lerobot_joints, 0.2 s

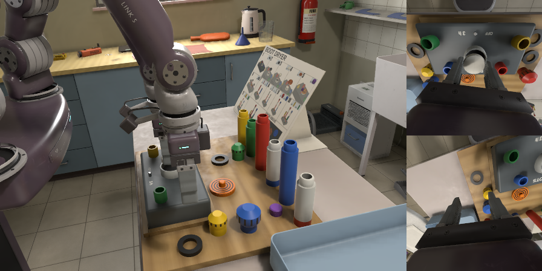R joints 5 19 19 116 0 26 0, 390 -220 191, 0 0 -100, 10 100 0, 62. L joints -31 28 26 101 0 24 19, 379 -1 137, 0 0 -100, 19 98 0, 48. Torso joints 804. Base. Camera 333 -693 538, 17 87 -46, 97 -23 -7
{"right_j1.pos": 5.4, "right_j2.pos": 19.1, "right_j3.pos": 18.8, "right_j4.pos": 115.5, "right_j5.pos": -0.1, "right_j6.pos": 26.3, "right_j7.pos": 0.3, "right_grip.pos": 66, "left_j1.pos": -30.7, "left_j2.pos": 28.3, "left_j3.pos": 25.9, "left_j4.pos": 101.3, "left_j5.pos": 0.3, "left_j6.pos": 24.2, "left_j7.pos": 19.4, "left_grip.pos": 51, "t1.pos": 804.5, "forward.pos": 0.0, "left.pos": 0.0, "turn_left.pos": 0.0}

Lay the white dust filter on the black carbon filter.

{"right_j1.pos": 5.3, "right_j2.pos": 19.2, "right_j3.pos": 18.8, "right_j4.pos": 115.5, "right_j5.pos": -0.1, "right_j6.pos": 26.4, "right_j7.pos": 0.3, "right_grip.pos": 66, "left_j1.pos": -30.4, "left_j2.pos": 29.7, "left_j3.pos": 26.7, "left_j4.pos": 100.8, "left_j5.pos": 0.3, "left_j6.pos": 22.6, "left_j7.pos": 19.1, "left_grip.pos": 47, "t1.pos": 804.4, "forward.pos": 0.0, "left.pos": 0.0, "turn_left.pos": 0.0}
